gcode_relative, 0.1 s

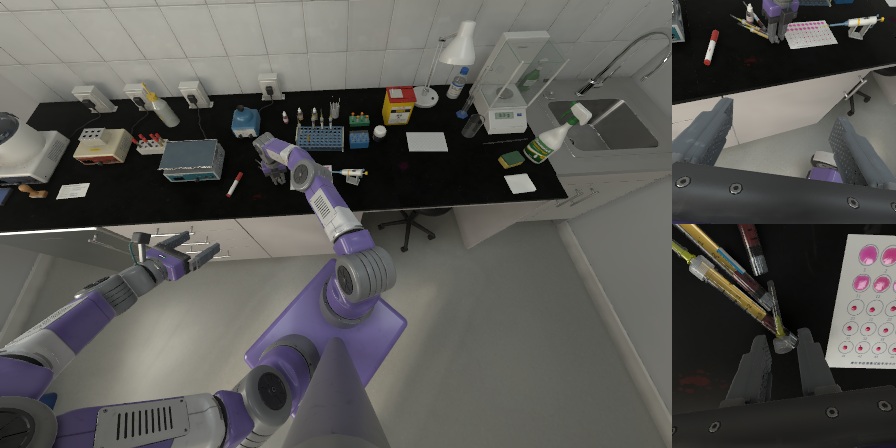R 611 -332 28, -1 1 -100, -54 -84 0, 28. L 440 52 295, 26 -75 -61, -94 -34 2, 94. Camera 9 -45 900, 27 -31 -91, -75 -66 0

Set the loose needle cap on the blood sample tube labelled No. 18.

T1 G91 G1 X0.0 Y0.0 Z0.0 A0.0 B0.0 C0.0 S21.3
